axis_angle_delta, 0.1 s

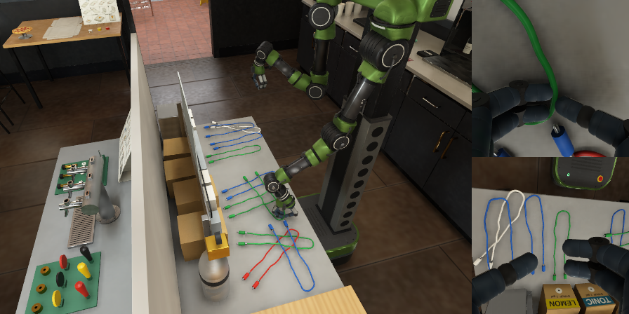R 309 -417 351, 0 18 -98, -19 97 18, 23, tips 0 -21 129, 12 20 130, -12 20 131. L 392 247 -1, 0 0 -100, -85 53 0, 3, tips 0 13 128, 12 -6 130, -12 -8 130. Base. Camera 844 1095 1229, -18 -73 -66, -96 26 -2

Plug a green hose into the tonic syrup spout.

right position: 0.0 0.0 0.0; gripper: 2.3; thumb: 0.0 0.0 0.0; index: 0.0 0.0 0.0; middle: 0.0 0.0 0.0
left position: 0.0 0.0 -0.1; rotation: -0.68 -0.61 -0.41 0.1; gripper: 0.0; thumb: 0.0 -0.7 -0.3; index: 0.0 0.4 -0.3; middle: 0.0 0.4 -0.3
base: 0.0 0.0 0.0
